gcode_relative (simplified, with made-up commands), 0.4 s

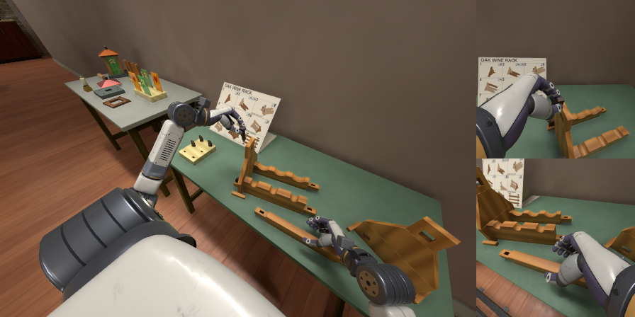R 437 7 860, -10 64 -77, 99 15 0, 50, tips 15 15 124, 21 79 126, 4 79 125, -13 80 122, -27 82 109. L 513 376 1077, 36 -61 -71, -93 -25 -26, 4, tips 15 -38 124, 23 -57 126, 7 -57 125, -10 -42 56, -22 -42 51. Base. Head 40 44. Camera 113 53 1421, 55 46 -69, 64 -77 0

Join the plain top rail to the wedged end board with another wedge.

T1 G91 G1 X-1.0 Y9.8 Z-35.7 A0.0 B0.0 C0.6 S49.8
T2 G91 G1 X0.8 Y-1.0 Z-0.2 A0.0 B0.0 C0.0 S0.0
